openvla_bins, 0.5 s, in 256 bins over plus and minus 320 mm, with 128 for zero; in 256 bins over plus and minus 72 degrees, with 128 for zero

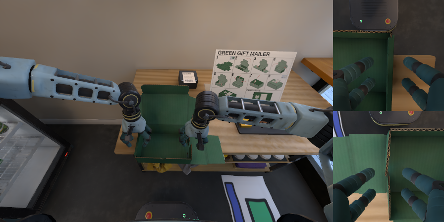R 105 126 542, -6 64 77, -100 -5 -3, 40, tips 19 -28 131, 19 28 131, -19 28 131, -19 -29 131. L -120 125 530, -1 78 63, -100 -1 0, 43, tips 19 30 131, 19 -30 131, -19 -29 131, -19 29 131. Base. Head 0 50. Camera 1379, 0 -64 -77

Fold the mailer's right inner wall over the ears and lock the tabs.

153 137 124 131 98 163 91 128 128 128 128 128 128 128 128 128 128 128 128 144 125 129 139 128 128 98 128 128 128 128 128 128 128 128 128 128 128 128 128 128 128 128 128
